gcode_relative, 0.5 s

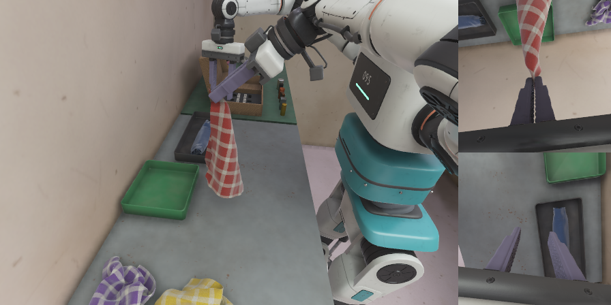R 515 -202 270, 0 10 -100, 96 -28 -3, 50. L 487 92 395, 70 -15 -70, 9 99 -13, 4. Base. Camera 409 623 624, 7 -81 -58, -99 -11 4

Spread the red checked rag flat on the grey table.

T1 G91 G1 X-7.8 Y26.4 Z-34.5 A15.6 B-1.9 C4.6 S47.0
T2 G91 G1 X0.0 Y0.0 Z0.0 A0.0 B0.0 C0.0 S5.3
